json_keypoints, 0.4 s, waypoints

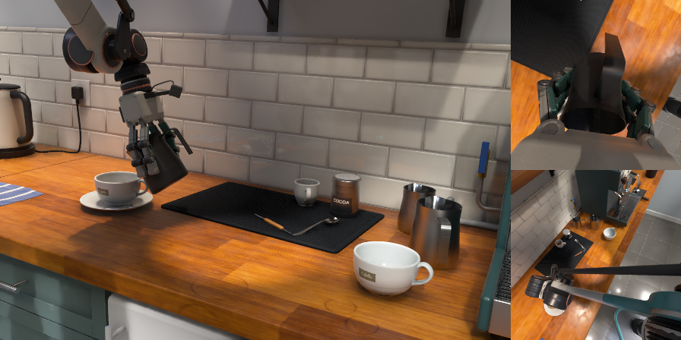R 501 535 120, 25 -18 -95, -57 -82 0, 87. Camera 391 -579 391, 27 93 -24, 96 -27 4
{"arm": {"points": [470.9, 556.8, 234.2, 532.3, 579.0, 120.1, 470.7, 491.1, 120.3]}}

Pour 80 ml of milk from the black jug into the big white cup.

{"arm": {"points": [448.9, 608.1, 222.8, 522.2, 617.8, 116.4, 466.5, 537.4, 115.7]}}
